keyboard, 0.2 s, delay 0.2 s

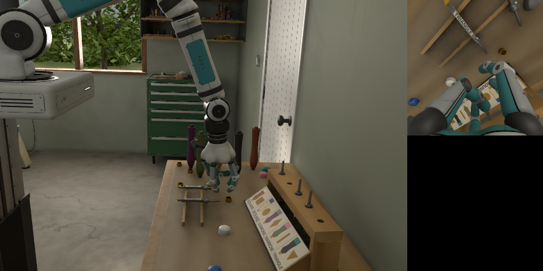R 64 455 1035, 8 100 6, 100 -7 -7, 54, tips 0 28 100, 23 -7 147, 23 31 146, -23 31 146, -23 -7 147. Base. Camera 1418, 1 27 96, 100 -3 0

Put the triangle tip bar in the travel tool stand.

> a19 f8 w15 k1 q1 j5
